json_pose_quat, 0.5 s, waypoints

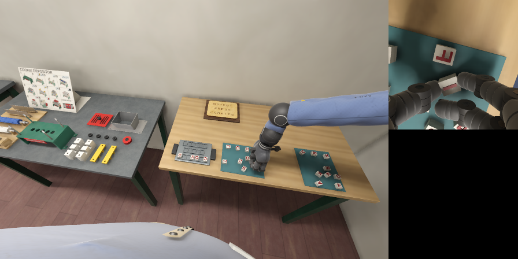R 611 -141 27, -1 -1 -100, -94 -35 1, 5, tips 0 -26 177, 15 14 177, -15 -11 160. Base. Camera 130 21 797, 60 22 -77, 34 -94 0
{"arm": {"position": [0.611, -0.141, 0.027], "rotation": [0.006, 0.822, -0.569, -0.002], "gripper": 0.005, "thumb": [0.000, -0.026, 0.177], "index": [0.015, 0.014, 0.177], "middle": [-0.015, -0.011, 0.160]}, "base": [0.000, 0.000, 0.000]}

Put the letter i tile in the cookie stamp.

{"arm": {"position": [0.605, -0.122, 0.077], "rotation": [0.006, 0.865, -0.502, -0.003], "gripper": 0.000, "thumb": [0.000, -0.022, 0.175], "index": [0.015, 0.009, 0.175]}}
